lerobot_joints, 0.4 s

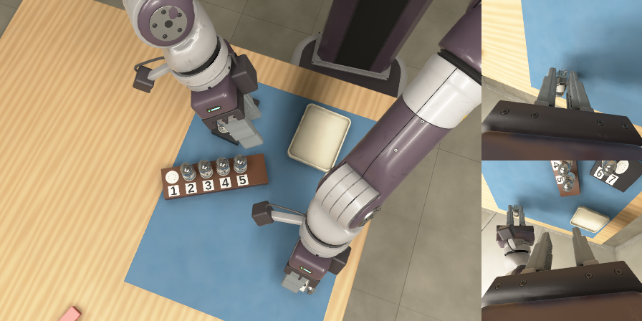R joints 20 25 24 92 40 49 -159, 477 -227 181, 13 46 -88, -92 -28 -29, 36. L joints -29 87 -14 51 -13 31 115, 653 -109 40, 43 -10 -90, -87 22 -44, 21. Torso joints 771. Camera 690 -184 756, -27 -7 -96, -24 97 -1
{"right_j1.pos": 19.9, "right_j2.pos": 24.9, "right_j3.pos": 24.0, "right_j4.pos": 91.6, "right_j5.pos": 39.6, "right_j6.pos": 48.9, "right_j7.pos": -159.3, "right_grip.pos": 38, "left_j1.pos": -28.9, "left_j2.pos": 86.8, "left_j3.pos": -14.1, "left_j4.pos": 51.3, "left_j5.pos": -13.3, "left_j6.pos": 31.1, "left_j7.pos": 114.7, "left_grip.pos": 22, "t1.pos": 771.2}

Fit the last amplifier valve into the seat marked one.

{"right_j1.pos": 18.5, "right_j2.pos": 25.6, "right_j3.pos": 21.9, "right_j4.pos": 94.0, "right_j5.pos": 42.8, "right_j6.pos": 48.5, "right_j7.pos": -125.7, "right_grip.pos": 38, "left_j1.pos": -26.8, "left_j2.pos": 73.5, "left_j3.pos": -10.2, "left_j4.pos": 70.6, "left_j5.pos": 8.0, "left_j6.pos": 18.8, "left_j7.pos": 65.5, "left_grip.pos": 16, "t1.pos": 771.3}
